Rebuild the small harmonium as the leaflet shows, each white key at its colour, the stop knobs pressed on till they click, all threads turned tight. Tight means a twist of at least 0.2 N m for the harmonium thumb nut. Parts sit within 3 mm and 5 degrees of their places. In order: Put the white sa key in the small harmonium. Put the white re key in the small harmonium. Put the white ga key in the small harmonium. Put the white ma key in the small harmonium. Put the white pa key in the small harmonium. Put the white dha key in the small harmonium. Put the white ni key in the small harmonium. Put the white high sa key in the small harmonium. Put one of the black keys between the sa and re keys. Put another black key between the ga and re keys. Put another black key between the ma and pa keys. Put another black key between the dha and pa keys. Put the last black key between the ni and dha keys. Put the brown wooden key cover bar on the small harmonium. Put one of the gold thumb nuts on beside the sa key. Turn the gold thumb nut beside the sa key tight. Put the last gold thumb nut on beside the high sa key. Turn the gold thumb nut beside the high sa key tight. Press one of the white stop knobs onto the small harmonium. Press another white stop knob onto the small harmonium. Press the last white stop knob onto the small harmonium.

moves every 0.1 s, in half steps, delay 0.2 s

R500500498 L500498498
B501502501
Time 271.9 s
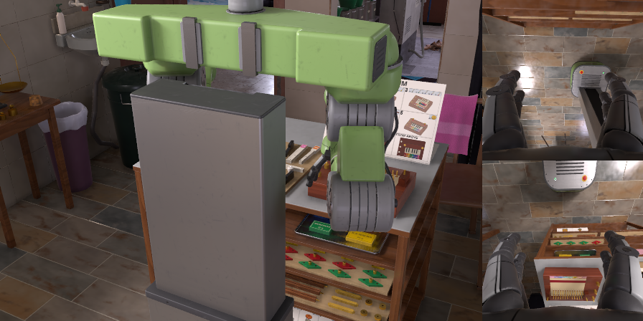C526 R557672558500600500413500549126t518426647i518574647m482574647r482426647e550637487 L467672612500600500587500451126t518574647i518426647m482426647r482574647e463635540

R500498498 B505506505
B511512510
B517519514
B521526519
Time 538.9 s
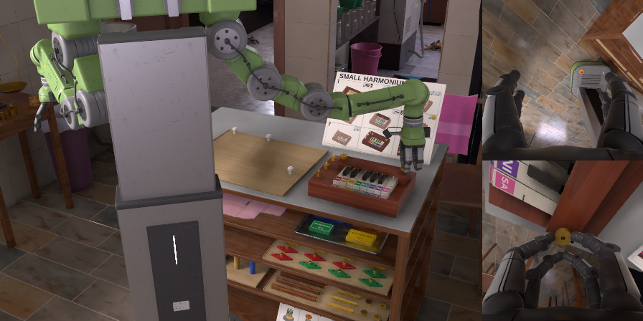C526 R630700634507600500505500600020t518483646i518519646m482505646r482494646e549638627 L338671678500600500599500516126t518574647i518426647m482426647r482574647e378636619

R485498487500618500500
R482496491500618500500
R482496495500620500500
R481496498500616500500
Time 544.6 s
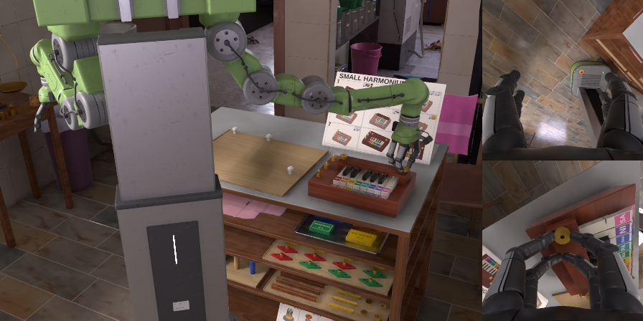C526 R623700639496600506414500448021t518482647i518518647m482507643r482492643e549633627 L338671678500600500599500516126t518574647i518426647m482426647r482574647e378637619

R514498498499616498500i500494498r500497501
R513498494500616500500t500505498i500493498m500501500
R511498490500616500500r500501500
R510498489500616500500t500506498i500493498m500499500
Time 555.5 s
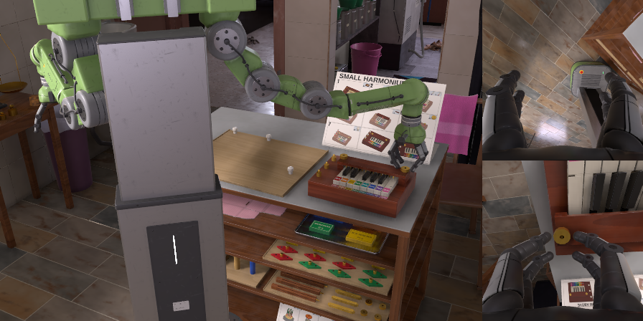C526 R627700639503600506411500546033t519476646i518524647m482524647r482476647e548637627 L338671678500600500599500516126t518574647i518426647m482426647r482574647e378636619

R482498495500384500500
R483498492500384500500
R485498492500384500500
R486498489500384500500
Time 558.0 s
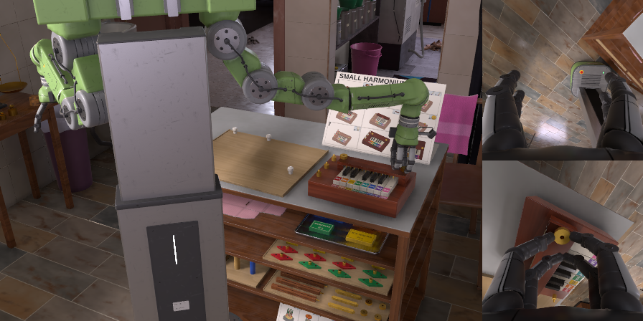C526 R621701636493600501483500401020t518482646i518518646m482506642r482494642e549630627 L338671678500600500599500515126t518574647i518426647m482426647r482574647e378636619

R510498511502616499500t500510496i500484494m500497499r500503499
R512498507502616499500t500509497i500486495m500499500r500501500
R513498505500616500500t500507498i500488496m500501501r500500501
R513498500500616500500i500489497m500501501r500499501
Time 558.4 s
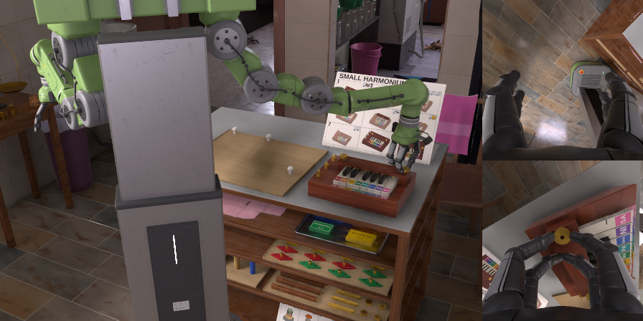C526 R623701639496600506414500448020t518481646i518518646m482506642r482494643e549634627 L338671678500600500599500516126t518574647i518426647m482426647r482574647e378636619

R514498498500616500500t501506498i499490497m500502501r500498501
R513498494500616500500i499492498m500503501r500497501
R512498492500616500500t501505499i499493498m500504501r500496501
R510498489500616500500t500504499i499494498m500504501
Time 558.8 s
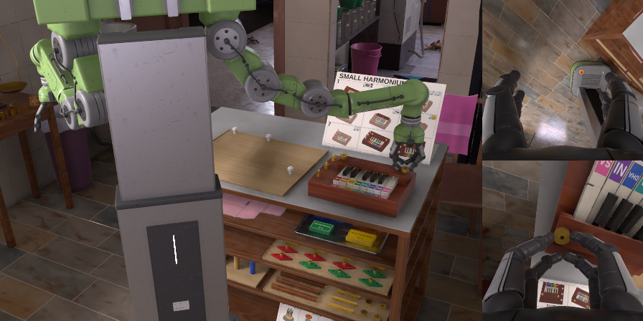C526 R627700639502600507405500531021t518481646i518518647m482508644r482492644e549636627 L338671678500600500599500516126t518574647i518426647m482426647r482574647e378636619

R508498485500616500500i499494498r500497501
R505498482500616500500i499494498
R500498482500616500500t500505498i499493498r500499500
R498498481500616500500i499492497m500499500r500501499
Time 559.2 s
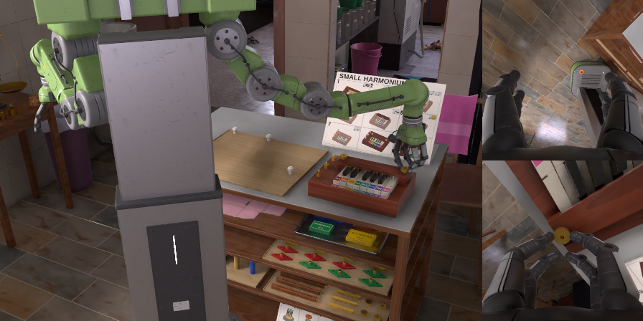C526 R629700637506600503461500592022t518480647i518519647m482512645r482488645e549638627 L338671678500600500599500516126t518574647i518426647m482426647r482574647e378636619

R494500483500616500500i499492497
R490498485500616500500t500506498i499490497m500497499r500503499
R489498485500614500500t500507498i499489496m500497499r500503499
R485498487500614500500i499488496m500496499r500504499
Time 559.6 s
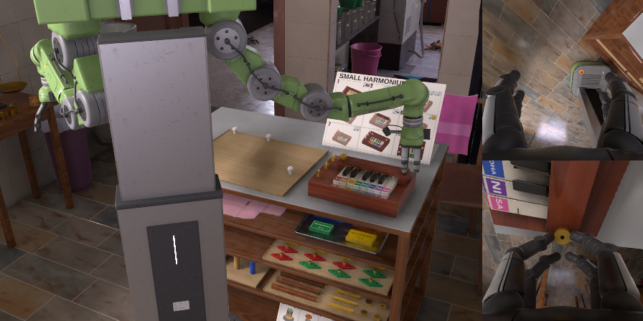C526 R629701633506600497544500590022t518481646i518519647m482511645r482489644e548639627 L338671678500600500599500516126t518574647i518426647m482426647r482574647e378636619

R484498490500616500500i499488496m500498499r500502499
R481498493500616500500i499489497
R483498497500612500500t501505499i499491497m500502501r500498501
R484498499500592500500t501504499i499492497m500503501r500497501
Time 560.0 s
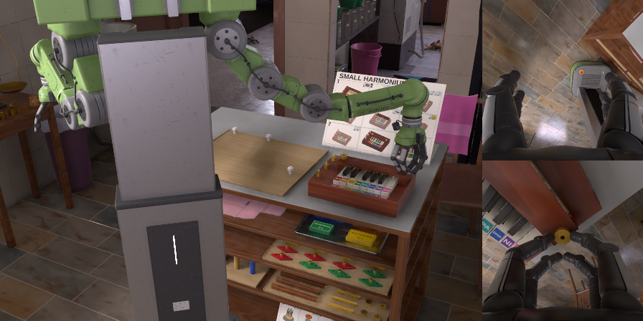C526 R627701631502600493597500526021t518482646i518519647m482508643r482492643e548640627 L338671678500600500599500516126t518574647i518426647m482426647r482574647e378636619

R489498501500566500500i499492498m500504502r500497502
R494500501500536500500t500503499i499493498r500497501
Ri499494498m500503501r500497501
R497498499t500503499i499495499
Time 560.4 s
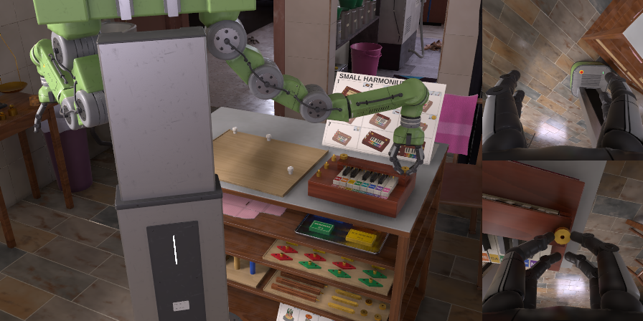C526 R624701631498600493594500467022t519481647i518519647m482511645r482490645e548640627 L338671678500600500599500516126t518574647i518426647m482426647r482574647e378636619

Ri499495498m500502500
R499498498500496500500t500502499i499496499m500501500
R501498497500476500500t500501500i500498500m500499500
R505498497500450500500t500499500i500501500m500499500
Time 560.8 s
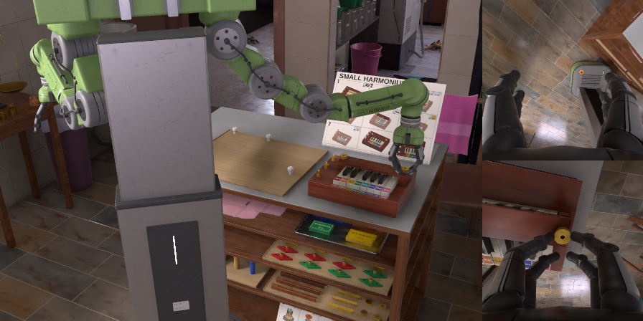C526 R624701631498600493594500465022t519481647i518519647m482513645r482487645e548640627 L338671678500600500599500516126t518574647i518426647m482426647r482574647e378636619

R508498498500420500500t500499500i500501500m500501500r500499500
R513496500500398500500t500498500i500502500m500502500r500498500
R514496502500388500500t500497500i500502500m500503500r500497500
R513496505500386500500t500495500i500504499m500507500r500493500
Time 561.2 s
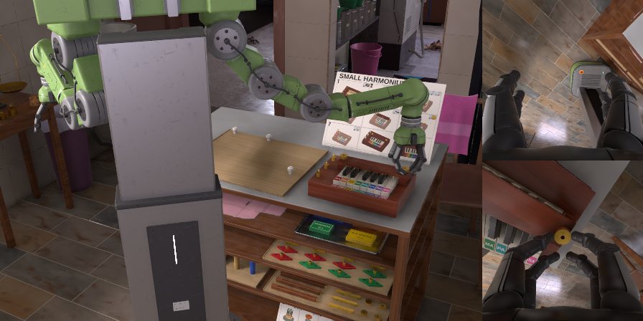C526 R625701631500600493600500499024t519480647i518521647m482513645r482487645e548640627 L338671678500600500599500516126t518574647i518426647m482426647r482574647e378636619

R511498508500384500500i500503499m500508501r500492501
R508498512500384500500t500499500m500507501r500493501
R506498513500384500500m500505501r500495501
R502498514500384500500
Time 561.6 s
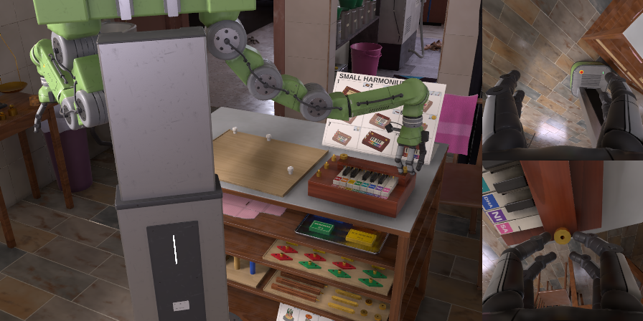C526 R629700632506600495559500581033t519475647i518524647m482520646r482480646e549639627 L338671678500600500599500516126t518574647i518426647m482426647r482574647e378636619

R498498514500386500500
R495498513502386499500i500499500
R493498512500384500500
R490496511500384500500
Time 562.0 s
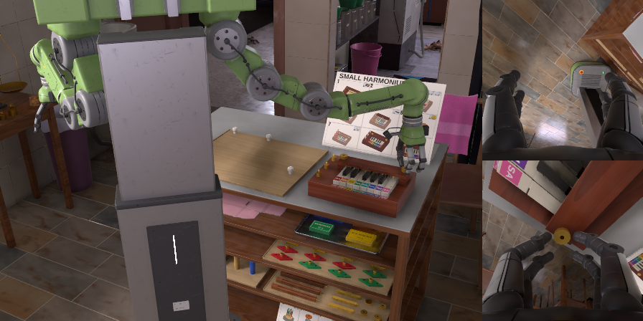C526 R629700636507600501478500598032t519476647i518525646m482523646r482477646e548638627 L338671678500600500599500516126t518574647i518426647m482426647r482574647e378636619

R485498511500384500500
R484498508500386500500
R484498503500386500500
R484498499500384500500
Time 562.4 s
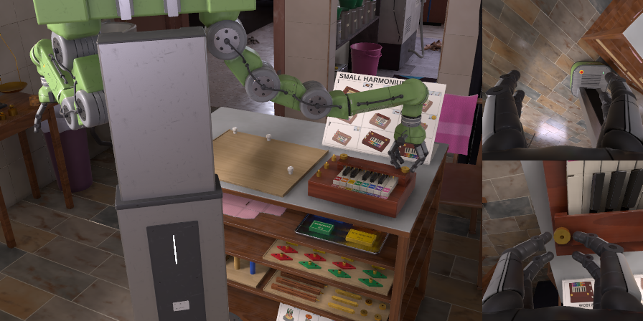C526 R627700639503600506412500547032t519476647i518524646m482524646r482477646e548637627 L338671678500600500599500516126t518574647i518426647m482426647r482574647e378636619

R482498495500384500500
R481498493500384500500
R482498491500384500500
R486498489500384500500
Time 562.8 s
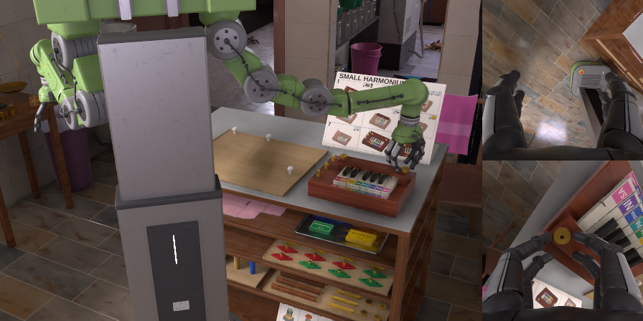C526 R624700639498600506406500465032t519476647i518524646m482524646r482477646e548635627 L338671678500600500599500516126t518574647i518426647m482426647r482574647e378636619

R489498485500384500500
R492498484500384500500
R496500482500384500500
R499500483500388500500
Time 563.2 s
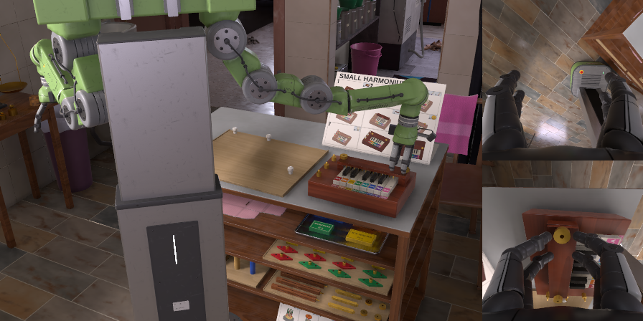C526 R621700636494600503465500406032t519476647i518524646m482524646r482477646e548633627 L338671678500600500599500516126t518574647i518426647m482426647r482574647e378636619

R500500487500410500500
R502498490500434500500
R499498494500464500500
hold
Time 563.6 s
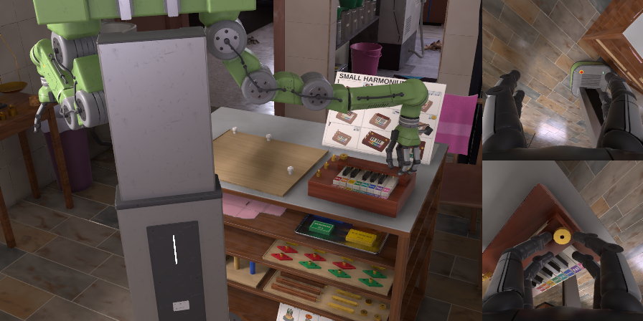C526 R621701633494600498537500407032t519476647i518524646m482524646r482477646e549630627 L338671678500600500599500516126t518574647i518426647m482426647r482574647e378636619

hold
R499498498500500500500
hold
Rt500503500i500498500m500498500r500502500
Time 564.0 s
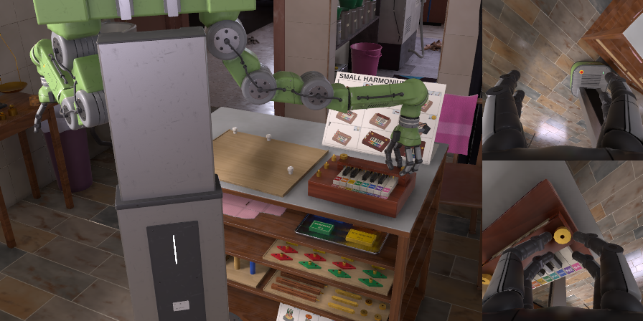C526 R621701633494600497546500411032t519476647i518524646m482524646r482477646e549630627 L338671678500600500599500516126t518574647i518426647m482426647r482574647e378636619

Rt500505500i500495500m500495500r500504500
R498498501500502500500t500505500
Rt500504500i500495500m500495500r500504500
R497498499500506500500t500504499i500496499m500496499r500504499
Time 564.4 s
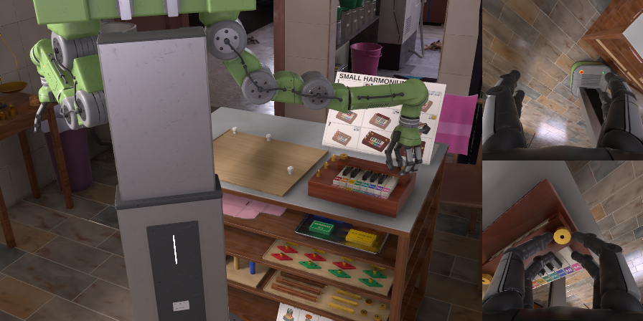C526 R621701633494600497546500411025t519480647i518521646m482521646r482479646e549630627 L338671678500600500599500516126t518574647i518426647m482426647r482574647e378636619

R498498501500524500500t500510496i500485494m500487495r500513495
R495498504500548500500t500516493i500477490m500479491r500521491
R496498511500578500500t500514494i500480492m500485493r500515494e500500500 Le500502500
R497496512500602500500t500514495i500481493m500492497r500508498
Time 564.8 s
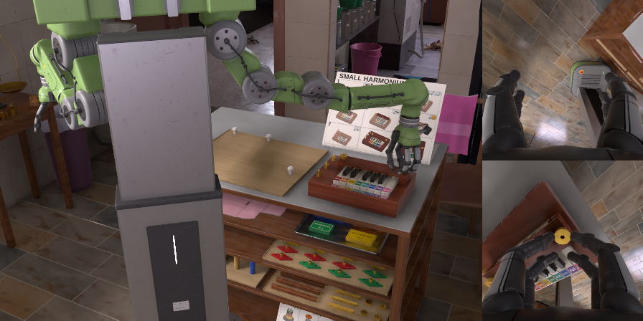C526 R621701633493600498534500406021t519482647i518519646m482512644r482487644e549630627 L338671678500600500599500516126t518574647i518426647m482426647r482574647e378636619

R500496513500612500500t500512496i500484494m500497499r500503500
R504496514499614498500t500510496i500485495m500499500r500501500
R508498512499614498500t500509497i500488496m500501501r500499501
R509498509500614500500t500508497i500490497m500503501r500497501
